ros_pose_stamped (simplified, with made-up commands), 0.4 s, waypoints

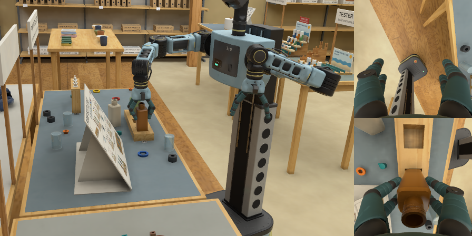R 533 -24 103, -5 -4 -100, -96 26 4, 44, tips 19 -29 130, 19 31 131, -19 30 131, -19 -29 131. L 294 410 229, 0 0 -100, 80 -59 0, 112, tips 19 66 131, 19 -66 131, -19 -66 131, -19 66 131. Base. Camera 1271 1475 728, -49 -80 -35, -86 51 5
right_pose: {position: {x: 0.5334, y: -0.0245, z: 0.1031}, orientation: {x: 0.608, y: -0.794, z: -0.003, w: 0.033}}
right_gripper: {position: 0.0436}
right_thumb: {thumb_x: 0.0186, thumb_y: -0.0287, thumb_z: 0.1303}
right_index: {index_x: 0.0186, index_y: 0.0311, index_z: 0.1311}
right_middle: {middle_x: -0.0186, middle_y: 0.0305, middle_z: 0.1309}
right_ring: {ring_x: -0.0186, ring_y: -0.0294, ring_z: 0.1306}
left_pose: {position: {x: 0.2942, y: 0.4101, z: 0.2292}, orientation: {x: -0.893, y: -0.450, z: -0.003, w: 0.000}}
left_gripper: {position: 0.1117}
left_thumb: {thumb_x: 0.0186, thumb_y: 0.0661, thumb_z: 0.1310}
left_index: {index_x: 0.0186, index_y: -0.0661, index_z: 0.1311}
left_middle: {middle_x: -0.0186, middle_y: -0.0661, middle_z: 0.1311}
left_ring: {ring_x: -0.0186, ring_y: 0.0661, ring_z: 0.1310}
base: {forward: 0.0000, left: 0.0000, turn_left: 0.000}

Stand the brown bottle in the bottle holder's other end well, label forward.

right_pose: {position: {x: 0.5320, y: -0.0252, z: 0.0972}, orientation: {x: 0.608, y: -0.794, z: -0.004, w: 0.024}}
right_gripper: {position: 0.0287}
right_thumb: {thumb_x: 0.0186, thumb_y: -0.0104, thumb_z: 0.1250}
right_index: {index_x: 0.0186, index_y: 0.0010, index_z: 0.1211}
right_middle: {middle_x: -0.0186, middle_y: 0.0008, middle_z: 0.1204}
right_ring: {ring_x: -0.0186, ring_y: -0.0009, ring_z: 0.1208}
left_pose: {position: {x: 0.2954, y: 0.4098, z: 0.2288}, orientation: {x: -0.893, y: -0.450, z: -0.002, w: 0.001}}
base: {forward: 0.0001, left: 0.0000, turn_left: 0.000}
